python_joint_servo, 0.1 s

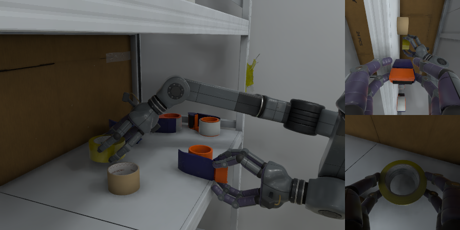R joints 95 23 -77 47 -95 55 -92, 948 -66 1033, 68 32 -66, 43 -91 0, 101, tips 23 -60 176, 22 60 176, -22 56 176, -22 -56 176. L joints 141 2 -124 125 -146 86 136, 602 -70 1000, 99 -11 1, -1 0 100, 50, tips 22 34 176, 22 -35 176, -22 -37 176, -22 38 176. Torso joints 464. Camera 449 646 1359, 37 -89 -26, -92 -38 0
right.servo_j([1.654, 0.410, -1.350, 0.820, -1.659, 0.956, -1.613])
right.gripper.move(0.101)
right.move_thumb(0.023, -0.060, 0.176)
right.move_index(0.022, 0.060, 0.176)
right.move_middle(-0.022, 0.056, 0.176)
right.move_ring(-0.022, -0.056, 0.176)
left.servo_j([2.452, 0.038, -2.164, 2.188, -2.546, 1.500, 2.374])
left.gripper.move(0.050)
left.move_thumb(0.022, 0.034, 0.176)
left.move_index(0.022, -0.035, 0.176)
left.move_middle(-0.022, -0.037, 0.176)
left.move_ring(-0.022, 0.038, 0.176)
torso.move(0.464)

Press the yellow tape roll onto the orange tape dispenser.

right.servo_j([1.682, 0.414, -1.326, 0.812, -1.631, 0.995, -1.654])
right.gripper.move(0.086)
right.move_thumb(0.022, -0.008, 0.163)
right.move_index(0.022, -0.014, 0.150)
right.move_middle(-0.022, -0.016, 0.149)
right.move_ring(-0.022, 0.015, 0.149)
left.servo_j([2.451, 0.038, -2.166, 2.186, -2.544, 1.494, 2.370])
left.gripper.move(0.051)
left.move_middle(-0.022, 0.006, 0.159)
left.move_ring(-0.022, -0.005, 0.161)
